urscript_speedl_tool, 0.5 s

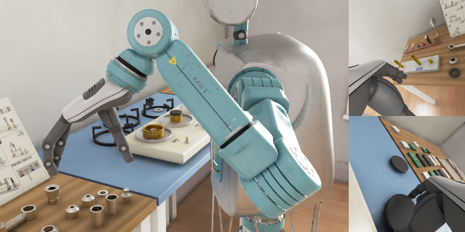R 203 613 1882, 0 100 0, 5 0 100, 48, tips 15 4 125, 15 92 126, 6 44 71. L -137 286 619, 0 100 0, 97 0 24, 96, tips 15 12 123, 21 -106 124, 4 -106 125. Base. Camera 628, -1 33 95, 100 2 0

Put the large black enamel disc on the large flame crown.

speedl(in_tool([0.003, -0.002, -0.035, 0.00, 0.00, -0.02]), a=5) # right
rq_move(165) # right
set_thumb([0.000, 0.000, 0.000]) # right
set_index([0.000, 0.000, 0.000]) # right
set_middle([0.000, 0.000, -0.010]) # right
speedl(in_tool([0.000, 0.000, 0.000, 0.00, 0.00, 0.00]), a=5) # left
rq_move(0) # left
set_thumb([0.000, 0.000, 0.000]) # left
set_index([0.000, 0.000, 0.000]) # left
set_middle([0.000, 0.000, 0.000]) # left
set_base([0.000, 0.000, 0.000])
